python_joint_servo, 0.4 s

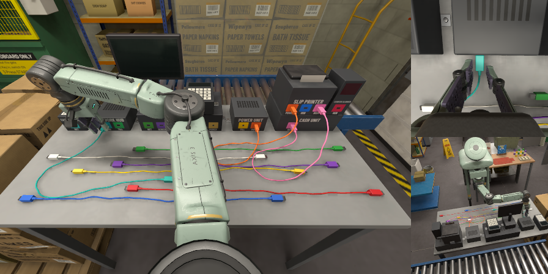R joints -3 97 -82 78 80 -97 79, 733 399 55, 26 0 -96, 0 -100 0, 26. Torso joints 613. Base. Head 0 45. Camera 238 0 495, 71 0 -71, 0 -100 0
arm.servo_j([-0.051, 1.692, -1.429, 1.354, 1.393, -1.687, 1.381])
arm.gripper.move(0.026)
torso.move(0.613)
base.move(0.000, 0.000, 0.000)
head.move(0.000, 0.785)

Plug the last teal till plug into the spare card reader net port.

arm.servo_j([-0.012, 1.737, -1.393, 1.498, 1.452, -1.757, 1.553])
arm.gripper.move(0.042)
torso.move(0.614)
